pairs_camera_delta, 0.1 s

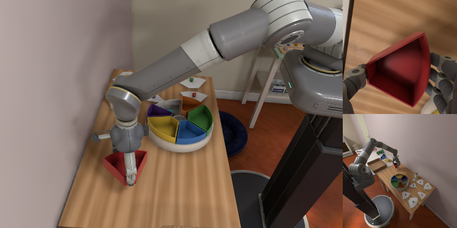R -144 160 855, -10 76 64, -27 -64 72, 104, tips 0 -67 176, 30 57 178, 0 60 178, -30 56 178. Camera 812, 9 -76 -65

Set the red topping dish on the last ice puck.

position x=+21 y=-41 z=+40 rotation rx=+0.5 ry=-0.7 rz=-1.4 grip=-15 thumb thumb_x=+0 thumb_y=+12 thumb_z=+1 index index_x=+0 index_y=-6 index_z=+0 middle middle_x=+0 middle_y=-5 middle_z=+0 ring ring_x=+0 ring_y=-7 ring_z=+0
